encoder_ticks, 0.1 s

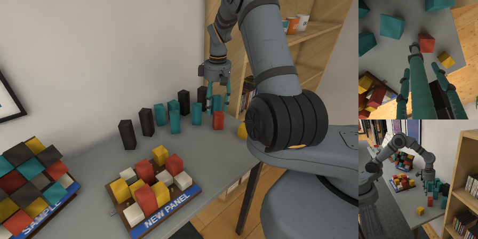R joints -34 66 40 90 -16 59 -58, 538 -137 131, 0 0 -100, 16 -99 0, 72. Torso joints 833. Base. Camera 89 398 557, 65 -49 -57, -63 -77 -5
1666,2803,2501,3071,1869,2717,1390,72,833,0,0,2048

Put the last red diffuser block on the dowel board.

1710,2784,2526,3038,1865,2726,1368,72,833,0,0,2048
